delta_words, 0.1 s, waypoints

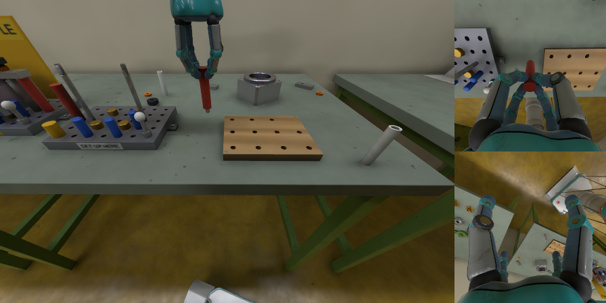R 491 -165 5, 1 100 -1, -95 1 31, 126, tips 0 -73 123, 72 0 123, 0 72 123, -72 0 123. L -47 78 333, 0 100 1, 72 -1 70, 14, tips 0 13 122, 13 0 123, 0 -15 123, -14 0 123. Base. Camera 1030, 0 66 75, 100 0 0

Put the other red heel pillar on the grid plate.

R up 1 near 1 tipleft 1 L left 70 tipaway 0 close 14t500488493i480500489m500519489r520500489 B501500500
